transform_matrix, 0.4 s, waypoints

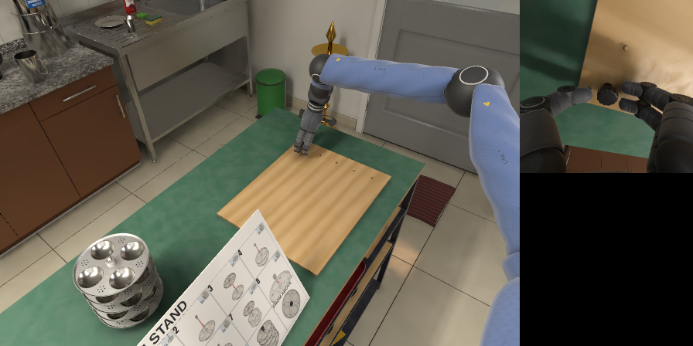R 984 -502 25, 15 10 -98, -54 84 0, 42, tips 0 -33 159, 15 31 161, -15 31 160. Base. Camera 175 240 894, 62 -40 -68, -58 -81 -4
matrix: -0.827 -0.542 0.148 0.984 -0.532 0.841 0.101 -0.502 -0.179 0.005 -0.984 0.025; gripper: 0.042; thumb: 0.000 -0.033 0.159; index: 0.015 0.031 0.161; middle: -0.015 0.031 0.160
base: 0.000 0.000 0.000

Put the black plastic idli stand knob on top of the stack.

matrix: -0.827 -0.542 0.147 0.984 -0.532 0.840 0.101 -0.502 -0.179 0.005 -0.984 0.025; gripper: 0.027; thumb: 0.000 -0.026 0.159; index: 0.015 0.022 0.160; middle: -0.015 0.024 0.160
